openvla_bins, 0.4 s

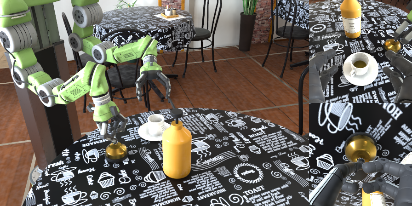R -145 133 1106, 23 91 35, 56 -42 72, 0, tips 0 2 146, 18 12 108, -18 11 108, -18 -11 109. L -2 -33 1224, 10 88 -47, -99 8 -7, 94, tips 19 55 146, 18 -55 147, -18 -55 146, -18 55 147. Camera 1491, -4 -87 -50

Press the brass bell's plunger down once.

127 119 123 128 128 128 0 129 126 128 128 128 128 128 128 128 128 128 128 129 128 128 128 128 128 191 128 128 128 128 128 128 128 128 128 128 128 128
